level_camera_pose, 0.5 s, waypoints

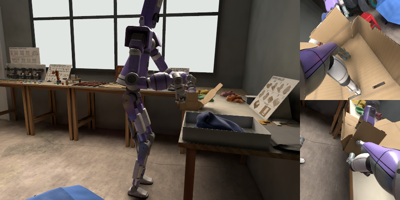R 217 317 1367, -4 100 -6, 57 8 81, 0, tips 31 78 95, 28 147 93, 5 40 64, -10 38 58. L 345 349 1582, 11 99 -3, 16 1 99, 91, tips 14 6 125, 23 -100 125, 6 -100 125, -10 -40 64. Base. Camera 1165, 0 20 98, 100 -2 0
R554579592496600494557508581000t500500500i500500500m500500500r500500500 L586587646511599497516501599091t500500500i500500500m500500500r500500500 B500500500

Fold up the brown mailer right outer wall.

R551583585500600500559500581000i495485515m500500501r500501500 L586589646511599498516500599090t501498500i501502501
